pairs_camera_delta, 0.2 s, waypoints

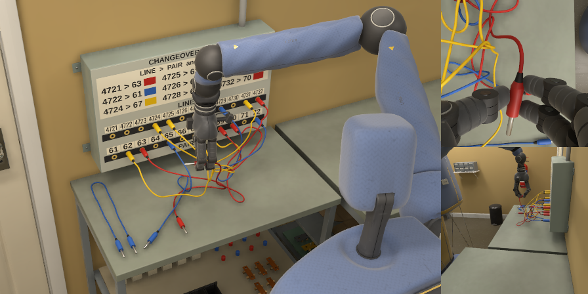R -54 41 1815, -7 80 59, 25 59 -77, 8, tips 0 -15 176, 15 17 178, -15 15 177. Base. Camera 1312, 3 -80 -60

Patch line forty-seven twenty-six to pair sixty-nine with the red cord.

position x=+4 y=-24 z=+3 rotation rx=-0.1 ry=+12.5 rz=+9.2 grip=-8 thumb thumb_x=+0 thumb_y=+20 thumb_z=-9 index index_x=+0 index_y=-17 index_z=-7 middle middle_x=+0 middle_y=-15 middle_z=-6 | base forward=+0 left=+0 turn_left=+0.0
